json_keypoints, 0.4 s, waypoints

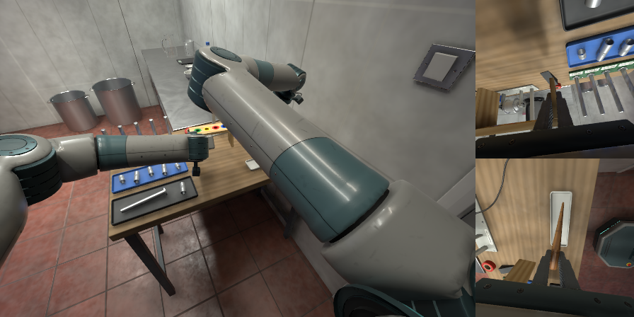R 668 -381 126, 14 30 -94, -98 15 -10, 19. L 796 -147 110, 84 -12 -53, 14 99 0, 10. Camera 134 -37 588, 68 -32 -66, -42 -91 0
{"right": {"points": [652.1, -417.1, 239.5, 687.5, -384.0, 128.1, 649.4, -378.4, 124.4]}, "left": {"points": [694.8, -132.3, 173.6, 797.8, -132.3, 110.3, 793.6, -161.7, 110.4]}}

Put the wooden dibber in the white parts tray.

{"right": {"points": [668.0, -388.2, 182.7, 678.2, -380.8, 62.9, 658.2, -380.4, 62.9]}, "left": {"points": [694.7, -132.3, 173.7, 797.1, -137.2, 110.5, 794.2, -157.2, 110.6]}}
